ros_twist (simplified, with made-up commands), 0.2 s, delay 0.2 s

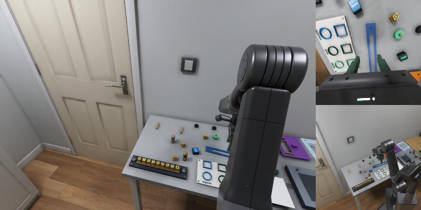R 531 184 892, -2 1 -100, 90 43 -1, 52. Base. Camera -106 63 1507, 58 58 -57, 71 -71 0

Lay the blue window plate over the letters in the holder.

twist: {linear: {x: 0.009, y: -0.006, z: -0.060}, angular: {x: 0.00, y: 0.00, z: 0.00}}
gripper: {position: 0.052}
cmd_vel: {linear: {x: 0.000, y: 0.000}, angular: {z: 0.00}}
